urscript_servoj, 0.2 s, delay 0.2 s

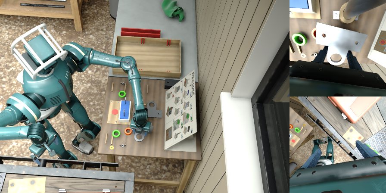R joints -5 127 33 102 -47 103 -150, 342 -337 411, 0 0 -100, 0 -100 0, 110. L joints 95 22 -111 71 -79 74 -24, 559 129 79, 1 0 -100, 94 34 1, 60. Torso joints 392. Base. Camera 1015 -642 1871, -27 47 -84, 84 54 4
servoj([-0.0923, 2.2111, 0.5808, 1.7869, -0.8284, 1.7978, -2.6121]) # right
rq_move(0) # right
servoj([1.6611, 0.3774, -1.9319, 1.2336, -1.3844, 1.2882, -0.4131]) # left
rq_move(117) # left
set_torso([0.392])
set_base([0.000, 0.000, 0.0000])

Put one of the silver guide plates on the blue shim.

servoj([-0.0919, 2.2111, 0.5808, 1.7882, -0.8287, 1.7970, -2.6111]) # right
servoj([1.8332, 0.5983, -1.9014, 1.7306, -1.3804, 1.3630, -0.6944]) # left
rq_move(146) # left
